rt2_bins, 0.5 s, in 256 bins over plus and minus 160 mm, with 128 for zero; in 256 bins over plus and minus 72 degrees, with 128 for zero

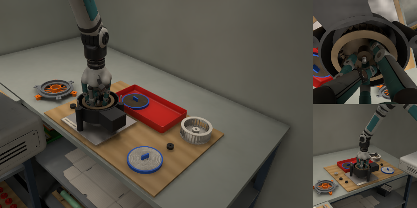R 540 151 98, 0 0 -100, -1 100 0, 37, tips 0 26 130, 26 -7 156, 15 21 155, -15 23 156, -26 -5 156. Base. Camera -59 -485 652, 71 46 -53, 58 -81 7

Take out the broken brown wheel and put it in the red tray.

0 128 128 128 128 128 128 236 128 128 128 117 131 124 122 120 125 130 125 128 138 132 125 128 128 128
